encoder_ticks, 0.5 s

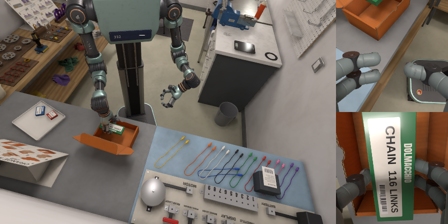R joints 2 -3 100 2 -99 34, 443 -202 957, 6 8 -99, 84 -55 0, 50, tips 0 -33 145, 12 34 146, -12 34 146. L joints -3 16 111 64 -96 15, 399 125 1069, 2 -75 -67, -100 0 -3, 26, tips 0 22 129, 12 -21 131, -12 -21 131. Torso joints 921. Base. Camera 1003 -99 1914, -51 24 -83, 28 96 10
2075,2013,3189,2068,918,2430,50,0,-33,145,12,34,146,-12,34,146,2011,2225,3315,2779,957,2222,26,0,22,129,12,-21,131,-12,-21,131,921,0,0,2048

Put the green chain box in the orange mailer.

2071,2022,3055,2077,1056,2420,35,0,-17,142,12,20,144,-12,22,144,2010,2225,3315,2780,958,2222,26,0,23,130,12,-21,131,-12,-21,131,921,0,0,2048
